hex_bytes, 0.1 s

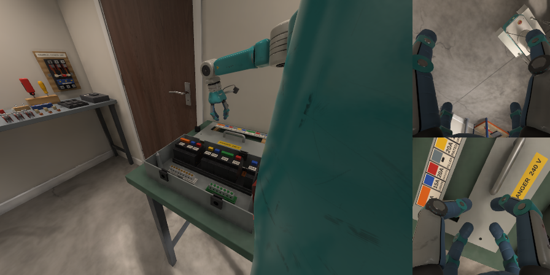R 72 245 630, 24 97 -2, -73 17 -66, 36, tips 0 -25 123, 25 0 123, 0 25 123, -24 0 123. L -471 -81 -70, 0 100 0, 50 0 87, 126, tips 0 73 123, 73 0 123, 0 -73 123, -73 0 123. Base. Head -60 30. Camera 367, 0 50 87, 100 0 0

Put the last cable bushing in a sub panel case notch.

800800800800800800B6A8008008008008008008008008008008008008048008028008008000008008008008008008008008008008008008009628007FF800800
